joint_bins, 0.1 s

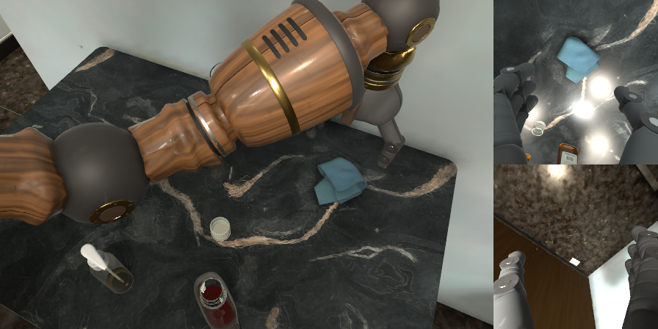R joints 56 0 16 0 -72 -90, 699 -237 -22, 0 0 -100, 0 100 0, 126, tips 0 -75 145, 23 74 147, 0 74 147, -23 74 147. L joints 45 11 64 5 -104 114, 688 349 143, 7 6 -100, 50 -86 -2, 99, tips 0 59 145, 23 -57 147, 0 -58 147, -23 -58 147. Torso joints 732. Camera 418 77 582, 18 53 -83, 94 -34 -1

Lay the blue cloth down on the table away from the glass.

done
